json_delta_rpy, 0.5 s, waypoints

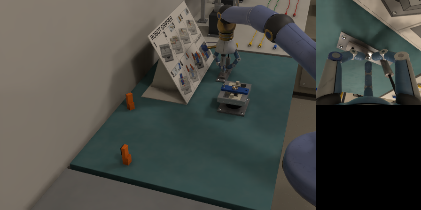R 527 -445 23, -1 -6 -100, 0 -100 6, 18, tips 0 -17 133, 14 9 132, -15 8 133. Camera 235 1071 817, 32 -78 -54, -94 -35 -4

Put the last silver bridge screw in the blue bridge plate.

{"arm": {"position": {"x": 0.1, "y": -0.3, "z": -9.0}, "rotation": {"roll": -0.1, "pitch": -0.1, "yaw": 0.0}, "grip": 0.08, "thumb": {"thumb_x": 0.0, "thumb_y": 4.0, "thumb_z": 0.0}, "index": {"index_x": -3.0, "index_y": -2.0, "index_z": 0.0}, "middle": {"middle_x": 3.5, "middle_y": -1.5, "middle_z": 0.0}}}
